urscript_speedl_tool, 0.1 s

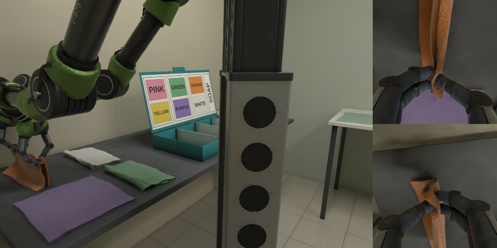R -641 306 902, 1 100 1, 64 -2 77, 0, tips 0 -7 141, 12 9 144, -12 9 144. L -493 306 779, -1 100 -2, 64 2 77, 1, tips 0 8 142, 12 -10 145, -12 -10 144. Base. Camera 399, 0 23 97, 100 0 0

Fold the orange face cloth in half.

speedl(in_tool([-0.005, 0.059, 0.052, 0.00, 0.00, 0.00]), a=5) # right
rq_move(255) # right
set_thumb([0.000, 0.000, 0.000]) # right
set_index([0.000, 0.000, 0.000]) # right
set_middle([0.000, 0.000, 0.000]) # right
speedl(in_tool([-0.001, 0.063, 0.054, 0.00, 0.00, 0.00]), a=5) # left
rq_move(255) # left
set_thumb([0.000, 0.000, 0.000]) # left
set_index([0.000, 0.000, 0.000]) # left
set_middle([0.000, 0.000, 0.000]) # left
set_base([0.000, 0.000, 0.00])
